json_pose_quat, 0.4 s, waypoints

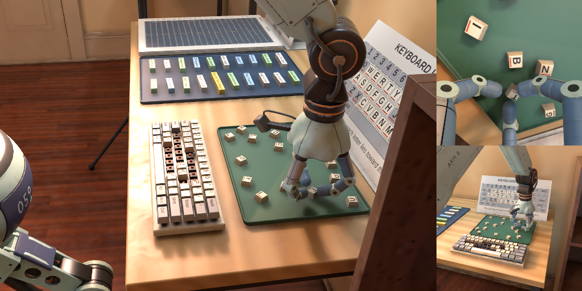R 535 -84 15, 0 0 -100, 80 60 0, 21, tips 0 -18 132, 16 9 133, -16 10 133. Base. Camera 325 -637 480, 8 83 -55, 100 -9 1
{"arm": {"position": [0.535, -0.084, 0.015], "rotation": [0.002, -0.449, -0.894, -0.001], "gripper": 0.021, "thumb": [0.000, -0.018, 0.132], "index": [0.016, 0.009, 0.133], "middle": [-0.016, 0.010, 0.133]}, "base": [0.000, 0.000, 0.000]}

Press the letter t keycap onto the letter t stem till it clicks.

{"arm": {"position": [0.535, -0.084, 0.012], "rotation": [0.000, -0.447, -0.895, 0.002], "gripper": 0.013, "thumb": [0.000, -0.017, 0.132], "index": [0.011, 0.007, 0.131], "middle": [-0.011, 0.007, 0.131]}}
